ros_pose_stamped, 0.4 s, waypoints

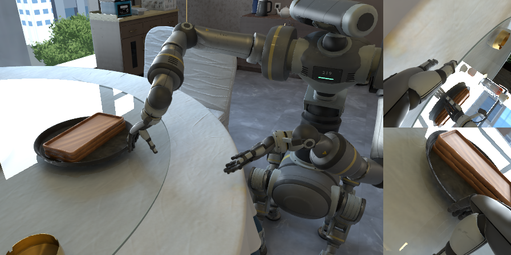R 662 -485 26, 3 18 -98, 10 -98 -18, 81, tips 13 -11 103, 17 88 104, 3 90 105, -10 90 102, -24 88 86. L 628 -179 126, 32 -87 39, -32 29 90, 41, tips 57 -74 73, 29 -123 78, 5 -132 82, -19 -125 78, -41 -104 69. Camera 1337 66 553, -78 -42 -46, -48 88 1
right_pose: {position: {x: 0.6615, y: -0.4849, z: 0.0255}, orientation: {x: -0.995, y: -0.049, z: -0.018, w: 0.089}}
right_gripper: {position: 0.0806}
right_thumb: {thumb_x: 0.0126, thumb_y: -0.0106, thumb_z: 0.1032}
right_index: {index_x: 0.0173, index_y: 0.0884, index_z: 0.1042}
right_middle: {middle_x: 0.0033, middle_y: 0.0896, middle_z: 0.1052}
right_ring: {ring_x: -0.0104, ring_y: 0.0901, ring_z: 0.1023}
right_little: {little_x: -0.0236, little_y: 0.0879, little_z: 0.0857}
left_pose: {position: {x: 0.6280, y: -0.1785, z: 0.1256}, orientation: {x: 0.551, y: 0.040, z: 0.228, w: 0.801}}
left_gripper: {position: 0.0409}
left_thumb: {thumb_x: 0.0574, thumb_y: -0.0736, thumb_z: 0.0727}
left_index: {index_x: 0.0289, index_y: -0.1225, index_z: 0.0780}
left_middle: {middle_x: 0.0050, middle_y: -0.1317, middle_z: 0.0820}
left_ring: {ring_x: -0.0193, ring_y: -0.1246, ring_z: 0.0778}
left_little: {little_x: -0.0414, little_y: -0.1041, little_z: 0.0687}

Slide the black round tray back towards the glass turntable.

right_pose: {position: {x: 0.6577, y: -0.4456, z: 0.0673}, orientation: {x: -0.995, y: -0.049, z: -0.018, w: 0.090}}
right_thumb: {thumb_x: 0.0125, thumb_y: -0.0103, thumb_z: 0.1033}
right_index: {index_x: 0.0172, index_y: 0.0886, index_z: 0.1042}
right_middle: {middle_x: 0.0033, middle_y: 0.0906, middle_z: 0.1046}
right_ring: {ring_x: -0.0105, ring_y: 0.0899, ring_z: 0.1023}
left_pose: {position: {x: 0.6281, y: -0.1785, z: 0.1254}, orientation: {x: 0.552, y: 0.040, z: 0.228, w: 0.801}}
left_gripper: {position: 0.0413}
left_thumb: {thumb_x: 0.0576, thumb_y: -0.0734, thumb_z: 0.0729}
left_middle: {middle_x: 0.0042, middle_y: -0.1323, middle_z: 0.0812}
left_ring: {ring_x: -0.0192, ring_y: -0.1245, ring_z: 0.0780}
left_little: {little_x: -0.0415, little_y: -0.1047, little_z: 0.0678}
